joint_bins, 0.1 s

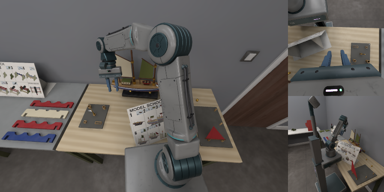R joints -3 33 37 88 -3 85 42, 446 254 334, -44 1 -90, 5 100 -1, 30. Torso joints 594. Base. Head -7 51. Camera -1 140 800, 62 -8 -78, -13 -99 0

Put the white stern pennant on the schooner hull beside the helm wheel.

124 132 130 125 122 131 120 69 128 128 128 128 128 128
